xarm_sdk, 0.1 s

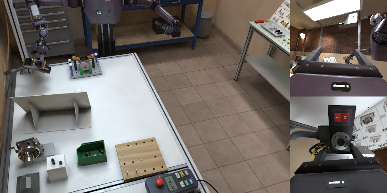R 560 -482 229, 72 -27 -64, 50 84 20, 72. L 251 442 320, 45 -69 57, -84 -55 0, 110. Base. Camera 2181 13 1282, -75 12 -65, 13 99 3
right.set_servo_cartesian([560.4, -481.7, 228.8, 162.8, 47.9, 136.5])
right.set_gripper_position(559)
left.set_servo_cartesian([250.9, 441.7, 319.8, 0.1, -55.5, 123.0])
left.set_gripper_position(850)
base.move(0.0, 0.0, 0.0)

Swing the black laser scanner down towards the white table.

right.set_servo_cartesian([560.0, -478.8, 244.6, 145.2, 48.9, 115.5])
right.set_gripper_position(488)
left.set_servo_cartesian([249.7, 442.7, 319.5, 0.1, -55.4, 123.0])
base.move(-0.1, 0.1, 0.0)
